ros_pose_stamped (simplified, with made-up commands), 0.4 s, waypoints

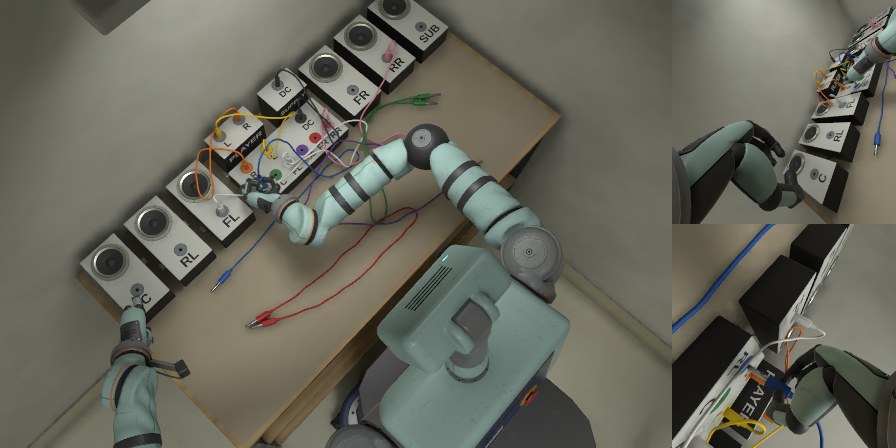R 664 -65 97, 72 -60 -35, 64 77 -1, 3, tips 16 27 90, 15 48 91, 6 38 53. L 557 315 231, 23 -12 -97, -84 47 -26, 12, tips 14 -22 90, 14 -57 91, 6 -37 62. Base. Camera 135 244 1421, 23 -24 -94, -73 -68 0
right_pose: {position: {x: 0.6640, y: -0.0654, z: 0.0965}, orientation: {x: 0.274, y: 0.775, z: -0.197, w: 0.534}}
right_gripper: {position: 0.0031}
right_thumb: {thumb_x: 0.0155, thumb_y: 0.0271, thumb_z: 0.0900}
right_index: {index_x: 0.0154, index_y: 0.0478, index_z: 0.0914}
right_middle: {middle_x: 0.0056, middle_y: 0.0379, middle_z: 0.0528}
left_pose: {position: {x: 0.5565, y: 0.3148, z: 0.2314}, orientation: {x: -0.501, y: 0.856, z: -0.111, w: 0.067}}
left_gripper: {position: 0.0123}
left_thumb: {thumb_x: 0.0144, thumb_y: -0.0219, thumb_z: 0.0902}
left_index: {index_x: 0.0143, index_y: -0.0566, index_z: 0.0913}
left_middle: {middle_x: 0.0055, middle_y: -0.0369, middle_z: 0.0618}
base: {forward: 0.0000, left: 0.0000, turn_left: 0.000}

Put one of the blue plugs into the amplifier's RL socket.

right_pose: {position: {x: 0.6636, y: -0.0648, z: 0.0918}, orientation: {x: 0.274, y: 0.775, z: -0.197, w: 0.534}}
right_gripper: {position: 0.0000}
right_thumb: {thumb_x: 0.0167, thumb_y: 0.0362, thumb_z: 0.0859}
right_index: {index_x: 0.0169, index_y: 0.0388, index_z: 0.0863}
right_middle: {middle_x: 0.0056, middle_y: 0.0379, middle_z: 0.0527}
left_thumb: {thumb_x: 0.0144, thumb_y: -0.0214, thumb_z: 0.0901}
left_index: {index_x: 0.0142, index_y: -0.0564, index_z: 0.0913}
left_middle: {middle_x: 0.0055, middle_y: -0.0365, middle_z: 0.0616}
base: {forward: 0.0000, left: 0.0001, turn_left: 0.000}
